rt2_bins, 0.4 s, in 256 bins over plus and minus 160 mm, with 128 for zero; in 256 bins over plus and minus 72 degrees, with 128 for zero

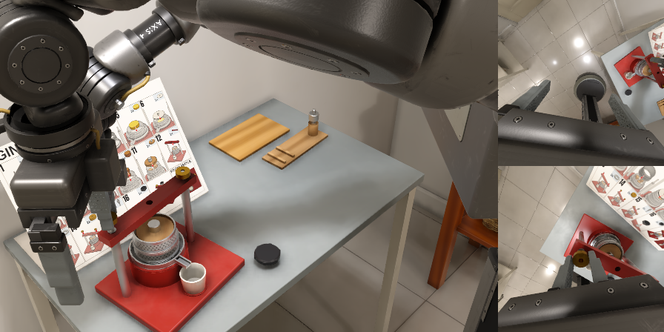R 647 -65 234, 0 0 -100, 6 -100 0, 29. L 547 284 518, 0 0 -100, 0 -100 0, 110. Base. Camera 375 672 909, 2 -79 -61, -100 -1 -2

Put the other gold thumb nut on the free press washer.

0 127 129 121 128 128 128 207 128 128 128 128 128 128 0 128 128 128
